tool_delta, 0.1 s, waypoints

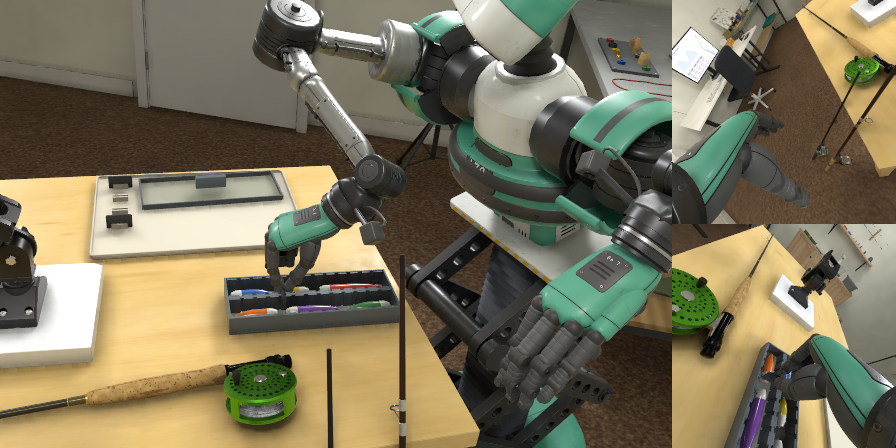R -24 617 840, -11 99 6, -99 -10 -10, 0, tips 15 41 125, 16 55 126, 7 45 64, -10 41 58, -22 41 52. L 258 461 524, 1 100 -1, 88 -1 48, 96, tips 15 12 123, 21 -106 124, 4 -106 125, -13 -107 122, -28 -104 102. Base. Camera 1428, 4 52 86, 100 -9 0

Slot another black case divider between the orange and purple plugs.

R500498506495502499500t501508498i501493497m500500500r501500501l500500500 L500499500501501500500 B500500500
